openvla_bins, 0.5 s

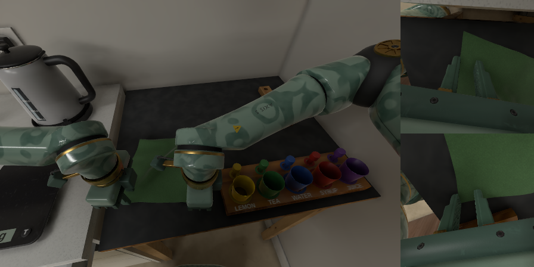R -1 157 428, 0 63 77, 1 -77 63, 23. L -185 155 430, 0 64 77, 1 -77 64, 23. Base. Head 0 50. Camera 1334, 0 -64 -77

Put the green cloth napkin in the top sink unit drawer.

127 94 149 126 129 127 85 127 95 148 129 127 127 84 128 128 128 128 128
